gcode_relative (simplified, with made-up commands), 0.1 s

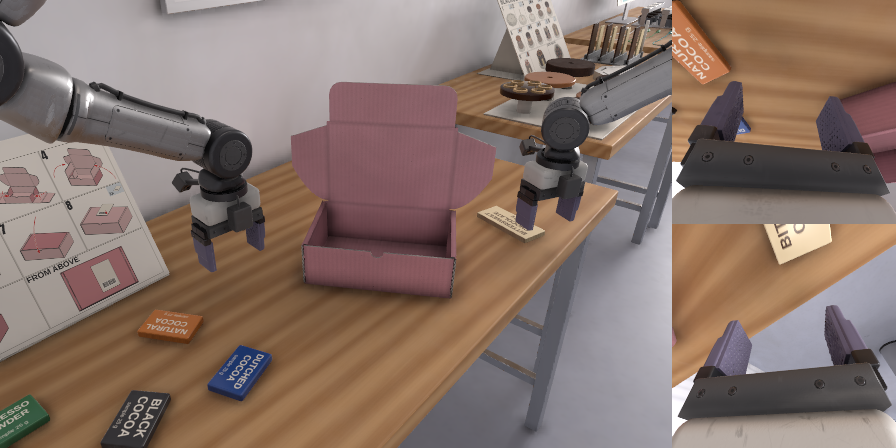R 59 -304 884, 0 0 -100, 6 -100 0, 80. L 106 254 895, 0 0 -100, 42 -91 0, 80. Base. Camera -633 305 1351, 83 -25 -49, -30 -95 -1

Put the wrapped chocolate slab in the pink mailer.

T1 G91 G1 X23.5 Y-2.2 Z-2.7 A0.0 B0.0 C2.2 S79.9
T2 G91 G1 X-5.3 Y11.8 Z-2.7 A0.0 B0.0 C3.9 S79.8
